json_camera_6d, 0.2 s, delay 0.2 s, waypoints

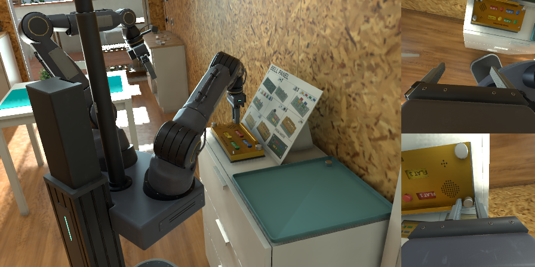R 158 -65 1592, 7 90 42, -21 -40 89, 31. L -201 -245 1419, 35 80 49, 31 39 -87, 110. Base. Camera 1493, -7 -90 -43
{"right": {"position": [0.158, -0.065, 1.592], "rotation": [-0.976, 0.149, -0.158, -0.206, -0.403, 0.892], "gripper": 0.031}, "left": {"position": [-0.201, -0.245, 1.419], "rotation": [0.881, -0.459, 0.115, 0.315, 0.387, -0.867], "gripper": 0.110}, "base": [0.000, 0.000, 0.000]}

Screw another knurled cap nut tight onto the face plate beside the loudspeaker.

{"right": {"position": [0.158, -0.065, 1.592], "rotation": [-0.425, 0.411, -0.806, -0.902, -0.124, 0.413], "gripper": 0.031}, "left": {"position": [-0.201, -0.245, 1.419], "rotation": [0.881, -0.458, 0.118, 0.320, 0.393, -0.862], "gripper": 0.110}, "base": [0.000, 0.000, 0.000]}
